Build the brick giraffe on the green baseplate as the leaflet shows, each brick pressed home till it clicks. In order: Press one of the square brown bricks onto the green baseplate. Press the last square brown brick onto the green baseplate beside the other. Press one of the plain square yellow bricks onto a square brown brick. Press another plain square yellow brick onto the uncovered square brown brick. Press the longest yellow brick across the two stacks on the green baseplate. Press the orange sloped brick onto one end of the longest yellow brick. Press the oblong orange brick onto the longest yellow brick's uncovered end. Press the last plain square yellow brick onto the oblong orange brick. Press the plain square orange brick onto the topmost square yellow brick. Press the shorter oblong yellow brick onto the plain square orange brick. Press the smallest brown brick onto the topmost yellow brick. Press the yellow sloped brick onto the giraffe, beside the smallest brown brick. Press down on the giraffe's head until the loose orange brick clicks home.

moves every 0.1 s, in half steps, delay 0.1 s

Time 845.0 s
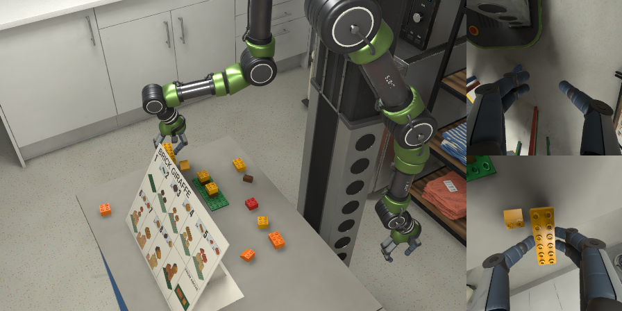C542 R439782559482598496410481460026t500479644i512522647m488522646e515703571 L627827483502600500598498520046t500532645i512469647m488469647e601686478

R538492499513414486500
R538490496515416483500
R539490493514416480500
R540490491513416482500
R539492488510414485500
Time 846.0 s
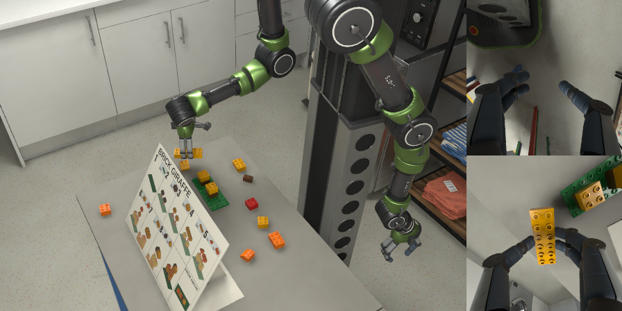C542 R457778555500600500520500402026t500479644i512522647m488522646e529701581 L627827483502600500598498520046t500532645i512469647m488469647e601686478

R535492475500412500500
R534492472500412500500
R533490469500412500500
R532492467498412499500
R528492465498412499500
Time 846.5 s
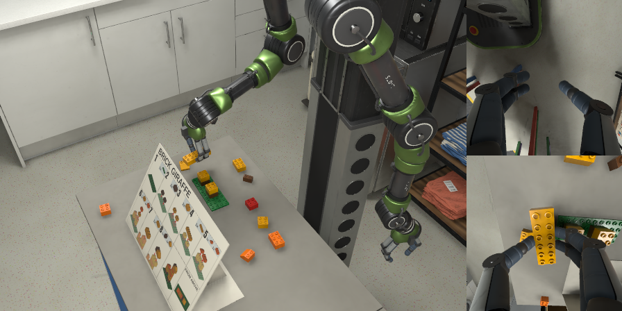C542 R464776548500600501575500434026t500479644i512522647m488522646e535697593 L627827483502600500598498520046t500532645i512469647m488469647e601686478

R527492462497412501500
R526490461497412501500t500522491m500479492
R524490456498412499500
R520490454500412500500
R518492451500414500500
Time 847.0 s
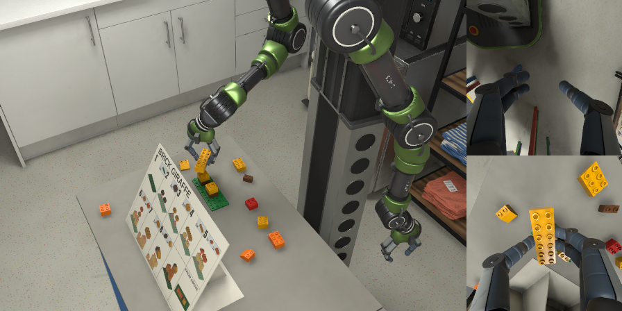C542 R469774540500600501599500487026t500479644i512522647m488522646e537694603 L627827483502600500598498520046t500532645i512469647m488469647e601686478

R514492449497416501500
R511492450498422499500
R507492454498432499500
R504500464500450500500
R501508476500468500500
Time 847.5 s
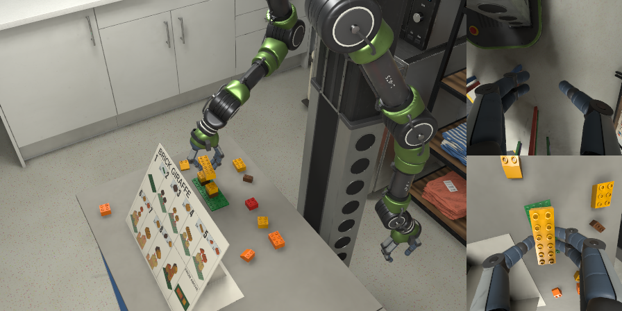C542 R471773530500600501590500543026t500479644i512522647m488522646e536694604 L627827483502600500598498520046t500532645i512469647m488469647e601686478

R499510488500484500500
R498506495
R498502499498498499500
hold
hold
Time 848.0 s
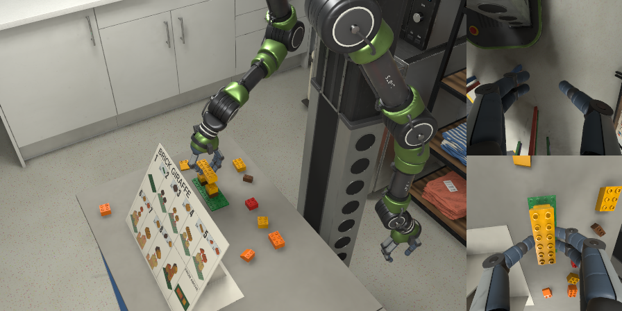C542 R471774529500600500588500547026t500479644i512522647m488522646e536694603 L627827483502600500598498520046t500532645i512469647m488469647e601686478

hold
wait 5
R497508496501500498500
R495516496504500495500
R495522496
R497524496
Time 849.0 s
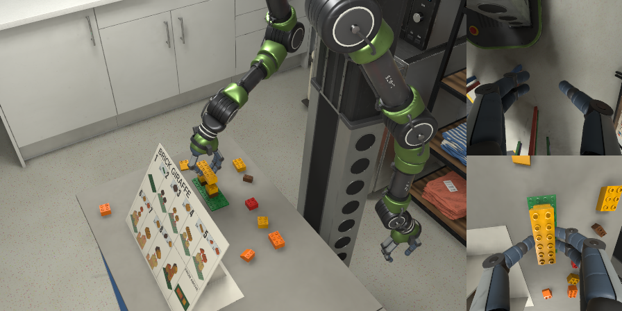C542 R471776529502600502588498547026t500479644i512522647m488522646e535695602 L627827483502600500598498520046t500532645i512469647m488469647e601686478

R500524500
R500522500
R500516500
R498512499
R498508499
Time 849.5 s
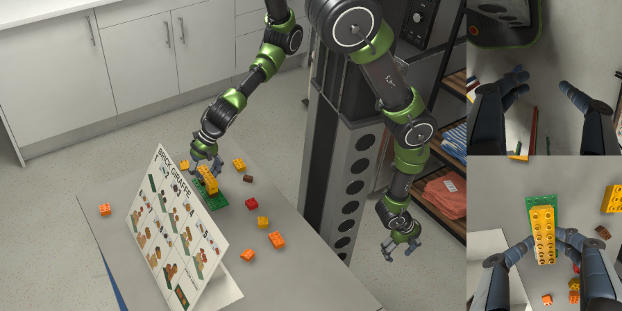C542 R471780529502600502588497547026t500479644i512522647m488522646e534695601 L627827483502600500598498520046t500532645i512469647m488469647e601686478

R498508499
R499510502
R501514503
R501518503
R502522505
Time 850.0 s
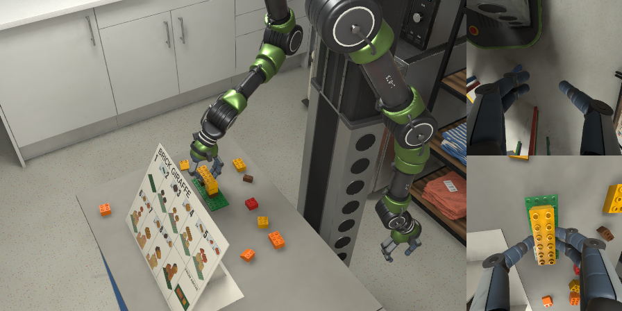C542 R471781528502600502588498547025t500479644i512521646m488521646e534696600 L627827483502600500598498520046t500532645i512469647m488469647e601686478

R502526505
R503526508i500477491m500479491
R503524508t500525489i500479492m500480493
hold
hold
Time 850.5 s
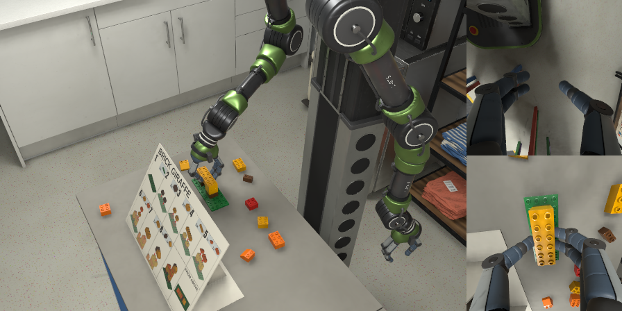C542 R471782528501600501588499547025t500479644i512521646m488521645e534696600 L627828483502600500598498520046t500532645i512469647m488469647e601686478

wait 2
R502516505t500513495i500489497m500489497
R501510503t500499500i500499500m500499500
R500504500t500499500i500501500m500501500
R498500499t500498500i500503500m500503500
R498496499t500498500i500504500m500504500
R498492499t500494500i500507500m500507500
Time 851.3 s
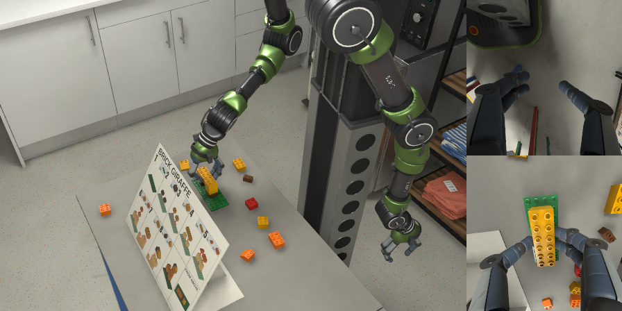C542 R471783528502600502588497547032t500476644i512524646m488524646e534696600 L627827483502600500598498520046t500532645i512469647m488469647e601686478

R500476500t500493501i500507500
R503462495i500505501m500505501
R514458471500494500500
R526464442500486500500t500498501
R540476408499480502500
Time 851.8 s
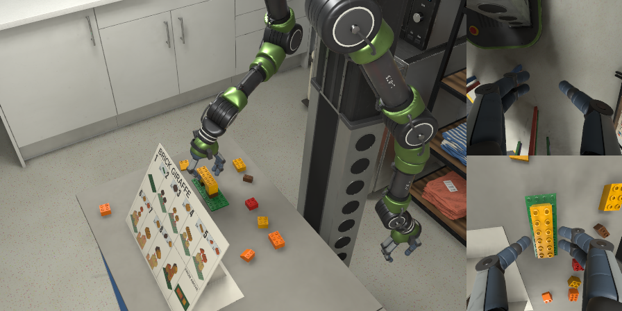C542 R473777526502600502587498549045t500469645i512531647m488531647e531696602 L627827483502600500598498520046t500532645i512469647m488469647e601686478

R550486389498480499500
R557496379498482499500
R559502375498484499500
R562506374500484500500
R562506374498484499500
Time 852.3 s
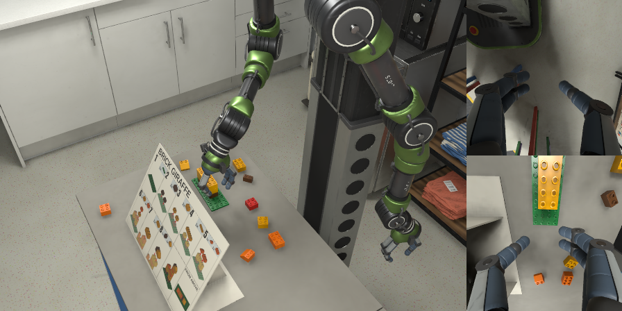C542 R483775502501600501580499560046t500468645i512531647m488531647e516701592 L627827483502600500598498520046t500532645i512469647m488469647e601686478

R561508376498484499500
R560512378498484499500
R557516379498484499500
R556518382498484499500
R550520393498484499500
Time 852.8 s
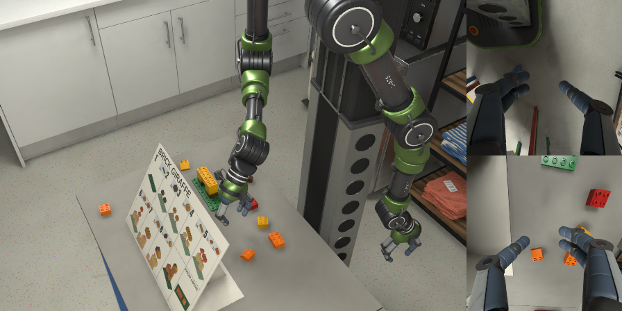C542 R496777476500600501572499569046t500468645i512531647m488531647e511703569 L627827483502600500598498520046t500532645i512469647m488469647e601686478

R545522408497484501500
R532526435497486501500
R519528461498488499500
R508522484
R503512495
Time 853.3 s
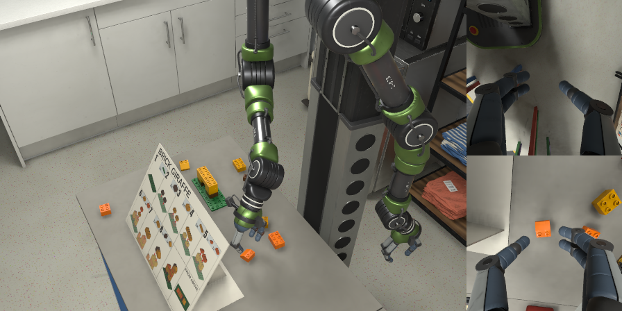C542 R504783460500600500564500577046t500468645i512531647m488531647e512702556 L627827483502600500598498520046t500532645i512469647m488469647e601686478

hold
hold
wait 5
R496500503
hold
hold
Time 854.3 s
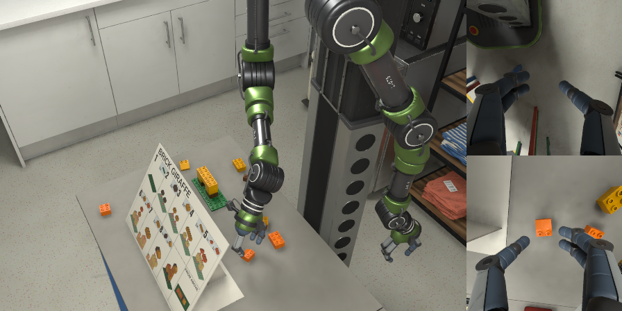C542 R504784460500600500564500577046t500468645i512531647m488531647e512702556 L627827483502600500598498520046t500532645i512469647m488469647e601686478

hold
R497512501i500499500
R496526503t500505499i500496499m500496499
R496540503t500503500i500498500m500498500
R496546505t500506499i500495499m500495499
